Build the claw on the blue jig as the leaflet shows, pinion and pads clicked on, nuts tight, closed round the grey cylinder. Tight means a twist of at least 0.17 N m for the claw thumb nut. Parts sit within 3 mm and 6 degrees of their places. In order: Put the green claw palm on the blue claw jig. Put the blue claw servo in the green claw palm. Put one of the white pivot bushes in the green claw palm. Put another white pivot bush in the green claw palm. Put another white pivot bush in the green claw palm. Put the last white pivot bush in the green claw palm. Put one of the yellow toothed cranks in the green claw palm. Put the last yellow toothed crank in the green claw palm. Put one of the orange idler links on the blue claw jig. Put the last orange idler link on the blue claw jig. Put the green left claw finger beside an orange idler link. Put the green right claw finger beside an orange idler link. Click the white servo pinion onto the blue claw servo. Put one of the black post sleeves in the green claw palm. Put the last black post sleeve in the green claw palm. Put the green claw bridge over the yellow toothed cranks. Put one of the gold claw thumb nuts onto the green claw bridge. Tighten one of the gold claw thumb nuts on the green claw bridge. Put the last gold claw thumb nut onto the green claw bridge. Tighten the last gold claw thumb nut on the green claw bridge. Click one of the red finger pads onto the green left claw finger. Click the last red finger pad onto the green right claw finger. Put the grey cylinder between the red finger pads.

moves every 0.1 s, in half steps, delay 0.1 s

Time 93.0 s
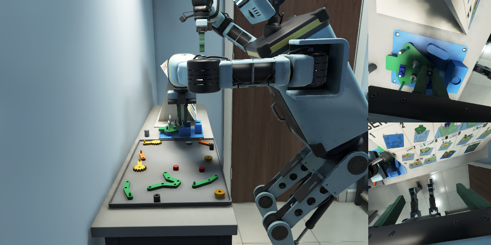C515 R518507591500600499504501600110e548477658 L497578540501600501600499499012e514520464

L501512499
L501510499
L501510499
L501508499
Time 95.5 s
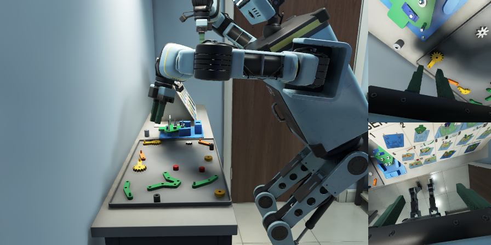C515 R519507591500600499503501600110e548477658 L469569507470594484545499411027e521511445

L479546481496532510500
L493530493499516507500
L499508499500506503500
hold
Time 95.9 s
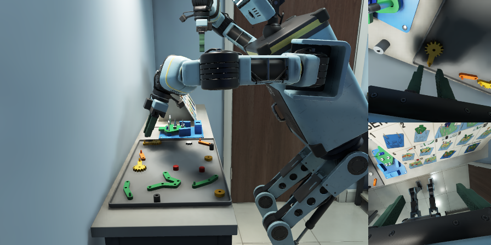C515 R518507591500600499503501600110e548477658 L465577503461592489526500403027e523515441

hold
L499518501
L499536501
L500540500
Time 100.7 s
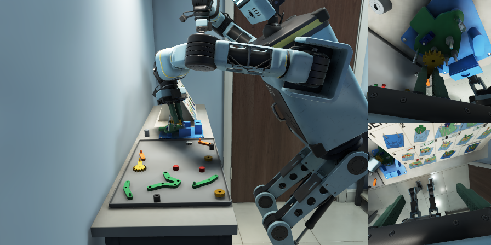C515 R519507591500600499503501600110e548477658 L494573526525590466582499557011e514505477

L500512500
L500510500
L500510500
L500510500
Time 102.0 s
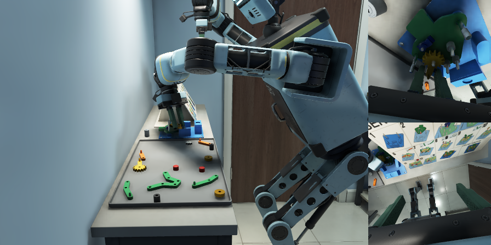C515 R519507591500600499503501600110e548477658 L494577526525591466582499557021e513507477

Re501500501 L500464500e504476498
L493454478501492501500e507470474
L479462437507482504500e512474434
L466478407510472507500e520484402
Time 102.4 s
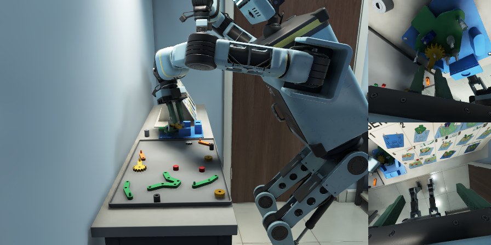C515 R519507591500600499504501600110e548477658 L493570523525591468580499560021e515502471

L462494391512464511500e525496393
L462500391512460514500e531502395
L460502390512456514500e540504398
L459502391512456516500e543506406
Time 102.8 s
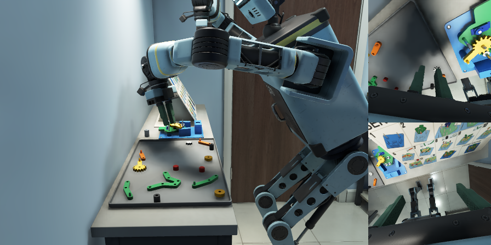C515 R518507591500600499503501600110e548477658 L484568499524596483561499580021e522502448

L457502390509454519500e546508415
L456500389508454518500e544506429
L457504387505456518500e546508436
L456504389504458520500e538512448
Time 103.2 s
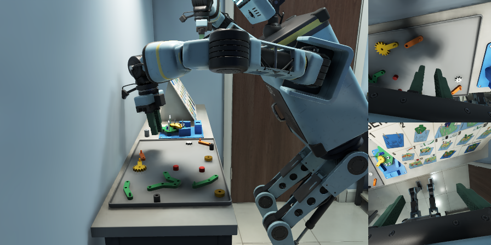C515 R519507591500600499503501600110e548477658 L475569475514599497530499595021e531504431

L460518390504462517500e531516458
L467534409502470513500
L476546443499478510500
L489542474499488507500
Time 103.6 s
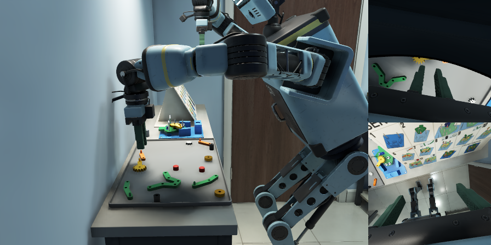C515 R519507591499600499503501600110e548477658 L467574453503600501504499600021e537508424

L497520492
hold
hold
hold
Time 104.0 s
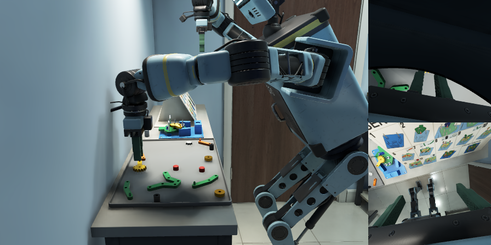C515 R519507591500600499503501600110e548477658 L466578451501600501501499600021e537509424

hold
hold
L500500503
hold
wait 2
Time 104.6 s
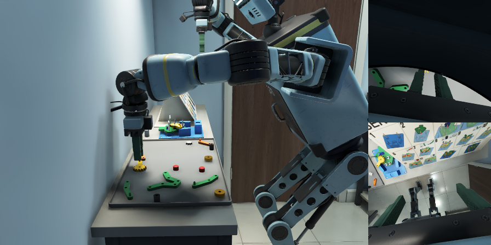C515 R519507591500600499503501600110e548477658 L466578452501600501501499600021e537509424

L501514499500500500478
L501528499
L501534499
L500528500
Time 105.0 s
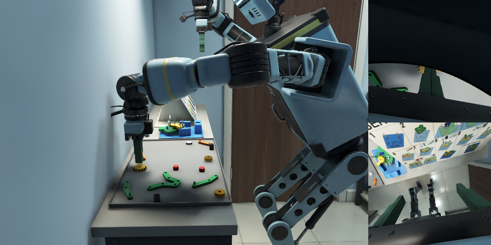C515 R519507591500600499503501600110e548477658 L467583452501600501501499600000e537511424

L500516500
hold
L500506500499500499500
hold
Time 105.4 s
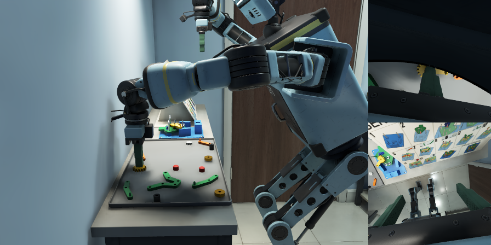C515 R519507591499600499503501600110e548477658 L467584452501600500501500600000e536512424

L506506500
L510506501
L514506499
L517506499
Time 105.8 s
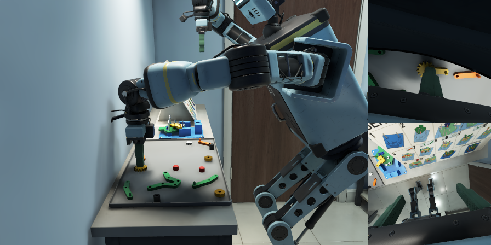C515 R519507591500600499504501600110e548477658 L468584452501600500501500600000e537512423

L517506499
L511508500
L506506500
L504506498
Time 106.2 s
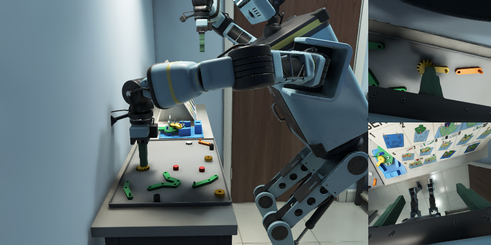C515 R519507591500600499503501600110e548477658 L470584452501600500501500600000e539512422

hold
L501504499
L501490499e500488500
L501476499500504500527
L499470501502532504500
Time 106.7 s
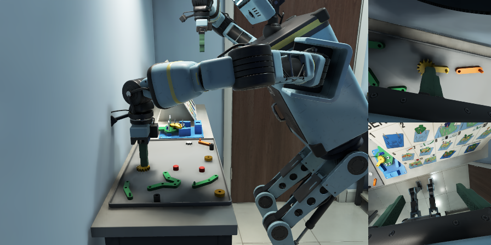C515 R518507591500600499503501600110e548477658 L470583452501600500501500600000e539510422

L499478501503562508500
L497484503503574511500
L497486506503576511500e512500490
L498488509505578510500e511498491
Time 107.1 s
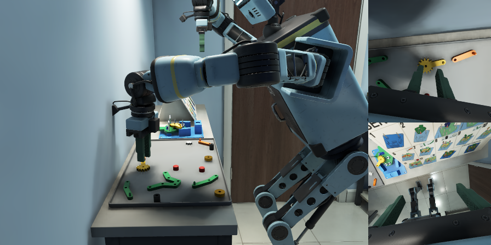C515 R519507591500600499503501600110e548477658 L470578452495600503545499589027e542510419

L498490511509578508500e511502491
L498494514510578507500e504506496
L499498516510576507500e500508500
L499504518509572505500
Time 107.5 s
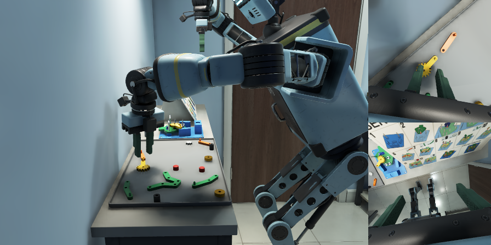C515 R519507591500600499503501600110e548477658 L470576455494599513587499549027e543511418

L501506517509564502500
L502506510506538503500
L500502503
hold
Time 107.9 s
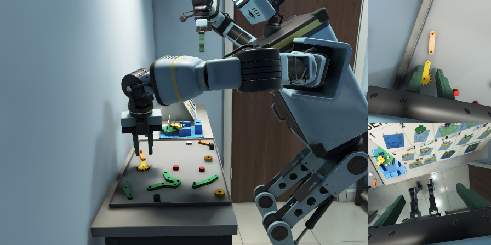C515 R518507591500600499503501600110e548477658 L470577458498598520599499514027e542513418

L500500500500500500500
hold
L497504500
L494518500
L492532500
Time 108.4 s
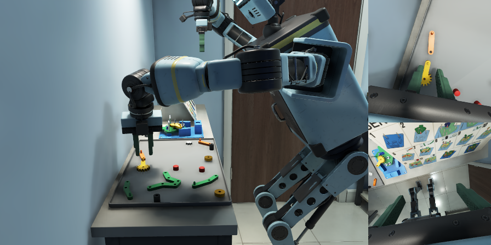C515 R519507591500600499503501600110e548477658 L469578458498598520599499514027e542514419

L494536500
L499532501
L499520501
hold
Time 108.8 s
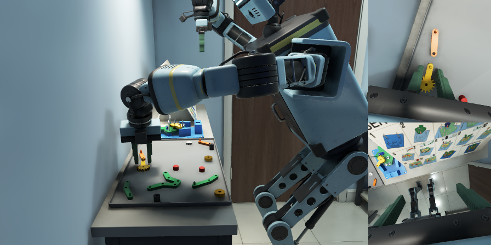C515 R519507591500600499503501600110e548477658 L468585458498598520599499514027e541517420

hold
L500498500500500500473
hold
hold
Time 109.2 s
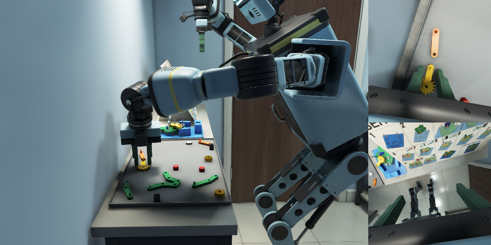C515 R519507591500600499503501600110e548477658 L468586458498598520599499514016e540517420

hold
hold
hold
L500496500
L501476501500502500500
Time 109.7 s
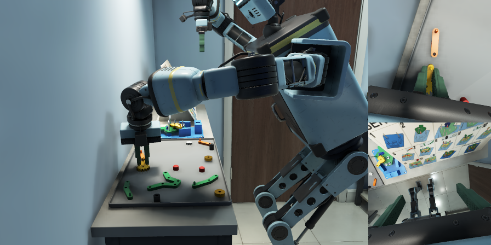C515 R519507591500600499503501600110e548477658 L468585458498598520599499514012e541516420

L502452504500506500500e499476501
L506428520500510500500e496466504
L512418541500516500500e495468506
L520432570500520500500e491474513
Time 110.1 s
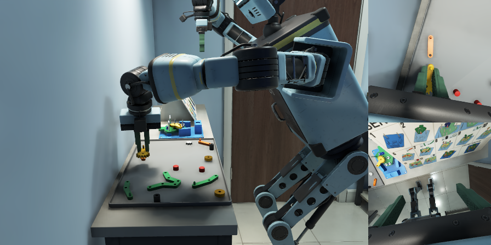C515 R519507591500600499503501600110e548477658 L470571462499598521600500507012e541511420

L526456592500522497500e478478524
L530478604500524497500e473486529
L531492608500526500500e469490534
L533502609500526500500e466490540
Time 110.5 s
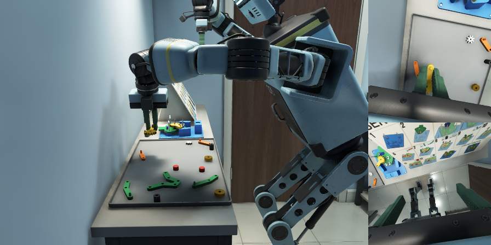C515 R519507591500600499504501600110e548477658 L476565484504598520599499489012e535507426

L530500609503526500500e464490545
L530502609501528499500e462496550
L530498609500528500500e461494557
L531500608500526500500e461494562
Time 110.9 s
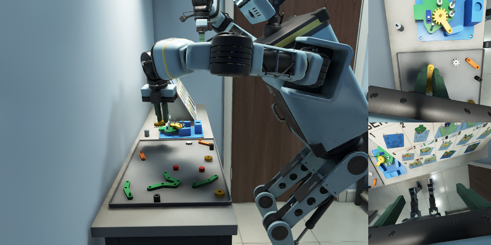C515 R519507591499600499503501600110e548477658 L482565508508598519595499468012e527505438

L531500608500526500500e464496565
L530500609501524501500e465494574
L530500609501524501500e466496581
L530506606501520499500e469502583
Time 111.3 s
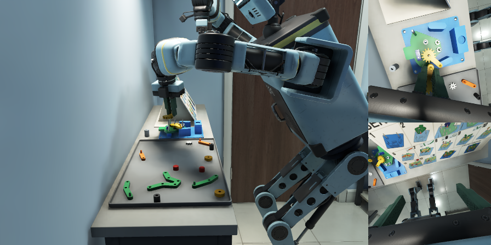C515 R519507591500600499503501600110e548477658 L489565532511598518587499451012e519504454

L528514597501518499500e476506576
L520522570501512501500
L512530541500508500500
L504520517
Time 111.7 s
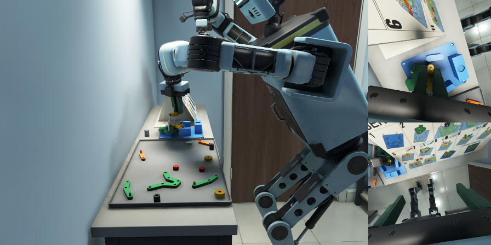C515 R519507591500600499503501600110e548477658 L494570548513598516582499442012e515506467

L502506504
hold
hold
L500500500
L500504500501498501500
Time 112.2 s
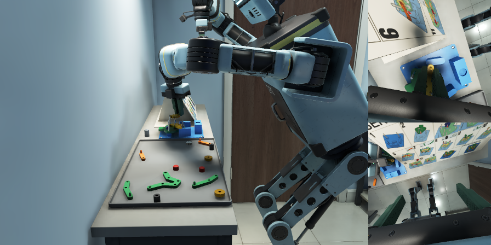C515 R519507591500600499503501600110e548477658 L494570548513598517582499442012e514507467

L500508500503498500500
L500510500
L500510500
L500512500
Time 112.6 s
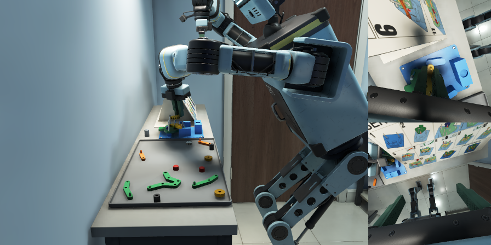C515 R519507591500600499503501600110e548477658 L494572548513597518582499443012e514508467

L500512500
L500510500
L500512500
L500512500
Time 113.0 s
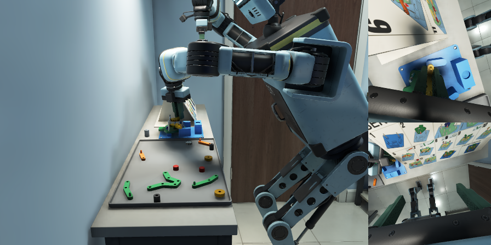C515 R519507591500600499504501600110e548477658 L494574548513597518582499443012e514510467

L500512500
L500510500
L500510500
hold
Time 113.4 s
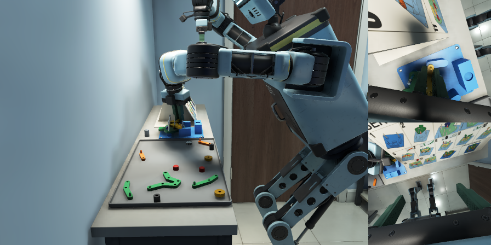C515 R519507591500600499503501600110e548477658 L494577548513597518582499443012e514511467

hold
hold
L500502500500500500510
hold
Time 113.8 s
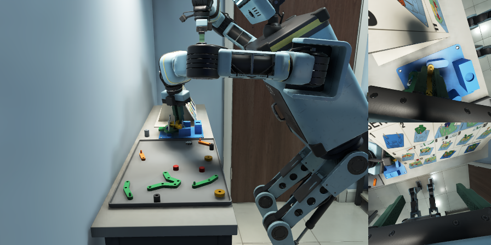C515 R519507591500600499503501600110e548477658 L494577548513597518582499443012e514511467

hold
hold
L500494500
L500476500
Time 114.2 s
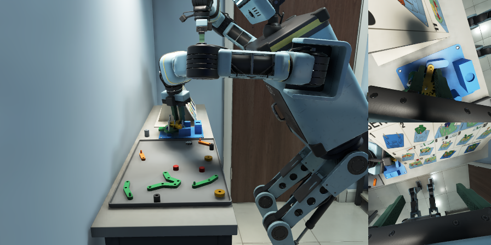C515 R519507591500600499503501600110e548477658 L494577548513597518582499443022e514511467

L503456494500504500505e504470496
L517458467497526503500
L533470435495550506500
L538486421495564506500
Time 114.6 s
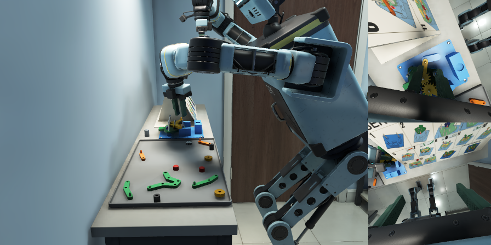C515 R519507591500600499504501600110e548477658 L498569541514598513570500428027e516506461

L535494424495568506500e519492444
L533500429495568506500e518494451
L531500434495568509500e519496453
L530502435498568509500e522500450
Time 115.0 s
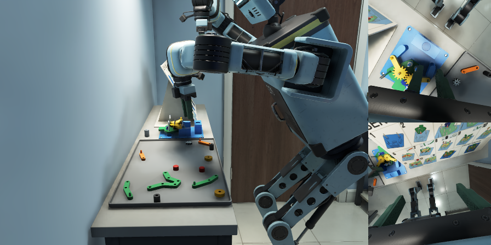C515 R519507591499600499503501600110e548477658 L505568526512599503525500403027e520505450

L528502434498568509500e526500445
L530502435500568508500e530502444
L530504435500568508500
L530514432502568510500
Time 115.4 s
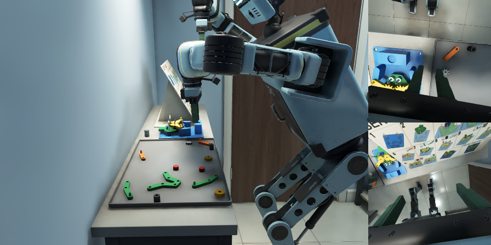C515 R519507591500600499503501600110e548477658 L512569511506600499474500403027e527506437

L531524434503566508500
L523538451503552506500
L514544473502536504500
L505530488501520501500
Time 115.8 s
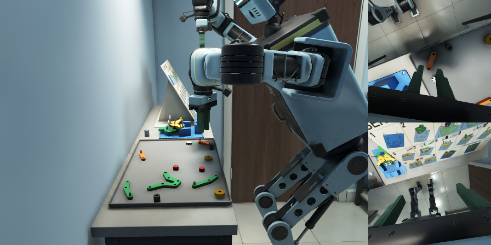C515 R519507591500600499503501600110e548477658 L517576500500600500438500421027e535511426

hold
hold
hold
L501518501e495500509
L501536501499500499500
